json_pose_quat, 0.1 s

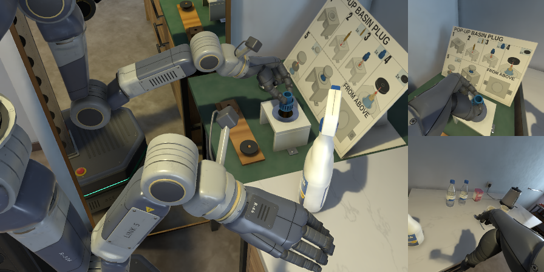R 474 -214 270, 29 23 -93, 86 -49 14, 96, tips 15 -12 123, 21 106 124, 4 106 125, -13 107 122, -28 104 102. L 563 236 136, 54 -40 -74, -60 -80 0, 9, tips 15 -31 124, 16 -64 125, 7 -45 63, -10 -43 56, -22 -42 51. Base. Camera 349 -560 866, 1 68 -73, 100 -5 -4
{"right": {"position": [0.474, -0.214, 0.270], "rotation": [0.026, -0.842, -0.506, -0.186], "gripper": 0.096, "thumb": [0.015, -0.012, 0.123], "index": [0.021, 0.106, 0.124], "middle": [0.004, 0.106, 0.125], "ring": [-0.013, 0.107, 0.122], "little": [-0.028, 0.104, 0.102]}, "left": {"position": [0.563, 0.236, 0.136], "rotation": [0.111, 0.886, -0.293, 0.343], "gripper": 0.009, "thumb": [0.015, -0.031, 0.124], "index": [0.016, -0.064, 0.125], "middle": [0.007, -0.045, 0.063], "ring": [-0.010, -0.043, 0.056], "little": [-0.022, -0.042, 0.051]}, "base": [0.000, 0.000, 0.000]}

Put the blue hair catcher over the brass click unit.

{"right": {"rotation": [0.027, -0.842, -0.506, -0.186]}, "left": {"position": [0.563, 0.236, 0.134], "gripper": 0.000, "thumb": [0.016, -0.041, 0.122], "index": [0.017, -0.053, 0.122], "middle": [0.007, -0.045, 0.064]}}
